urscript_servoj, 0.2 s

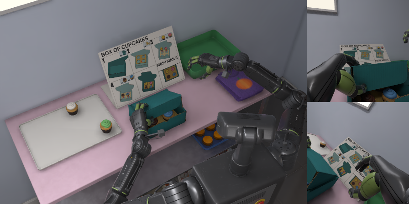R joints 80 51 -58 95 85 -48 7, 597 -158 234, 33 37 -87, 71 51 49, 56, tips 15 12 124, 23 82 125, 6 83 125, -10 40 66, -22 39 60. L joints 29 44 -35 124 4 -39 82, 537 113 139, 59 -61 -53, -75 -17 -64, 47, tips 17 -17 124, 24 -77 125, 7 -81 125, -10 -41 60, -21 -40 55. Torso joints 363. Base. Camera -489 535 1422, 62 -27 -74, -41 -91 -1
servoj([1.3943, 0.8930, -1.0199, 1.6630, 1.4766, -0.8308, 0.1157]) # right
rq_move(108) # right
set_thumb([0.015, 0.012, 0.124]) # right
set_index([0.023, 0.082, 0.125]) # right
set_middle([0.006, 0.083, 0.125]) # right
set_ring([-0.010, 0.040, 0.066]) # right
set_little([-0.022, 0.039, 0.060]) # right
servoj([0.5038, 0.7763, -0.6112, 2.1702, 0.0731, -0.6732, 1.4339]) # left
rq_move(131) # left
set_thumb([0.017, -0.017, 0.124]) # left
set_index([0.024, -0.077, 0.125]) # left
set_middle([0.007, -0.081, 0.125]) # left
set_ring([-0.010, -0.041, 0.060]) # left
set_little([-0.021, -0.040, 0.055]) # left
set_torso([0.363])
set_base([0.000, 0.000, 0.0000])

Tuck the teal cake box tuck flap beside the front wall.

servoj([1.3943, 0.8930, -1.0194, 1.6631, 1.4776, -0.8310, 0.1148]) # right
set_index([0.023, 0.081, 0.125]) # right
set_ring([-0.010, 0.040, 0.065]) # right
set_little([-0.021, 0.039, 0.060]) # right
servoj([0.5037, 0.7747, -0.6119, 2.1661, 0.0740, -0.6750, 1.4342]) # left
rq_move(139) # left
set_thumb([0.015, -0.018, 0.124]) # left
set_middle([0.006, -0.077, 0.125]) # left
set_ring([-0.010, -0.042, 0.059]) # left
set_base([0.000, 0.000, -0.0002])
